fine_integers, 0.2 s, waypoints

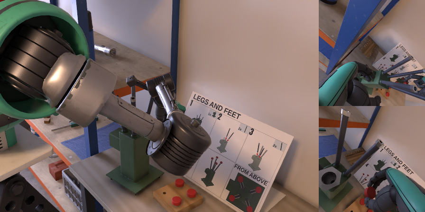R 489 -84 259, -9 8 -99, 97 25 -7, 24, tips 15 28 124, 24 66 125, 6 67 125, -10 43 56, -22 42 51. L 393 160 300, 13 -94 -33, -79 -30 54, 44, tips 14 -17 124, 24 -76 125, 6 -76 125, -10 -40 66, -22 -39 59. Base. Camera -284 -741 897, 66 58 -48, 66 -75 1
48899,-8361,25853,-18615,-23867,-98,2418,1507,2771,12414,2373,6630,12506,605,6748,12491,-977,4319,5563,-2207,4194,5089,39263,15956,29978,18079,-7923,7355,4416,1447,-1698,12402,2367,-7621,12527,642,-7607,12501,-984,-4019,6570,-2172,-3912,5928,0,0,0

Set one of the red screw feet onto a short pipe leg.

50273,-6576,31534,-19951,-22173,75,889,1608,4114,12107,2258,6031,12405,605,6103,12275,-990,4274,5567,-2153,4125,5116,39257,15970,29968,18082,-7921,7355,4387,1458,-1679,12403,2364,-7621,12525,639,-7606,12497,-988,-4035,6531,-2154,-3911,5931,-2,-5,0
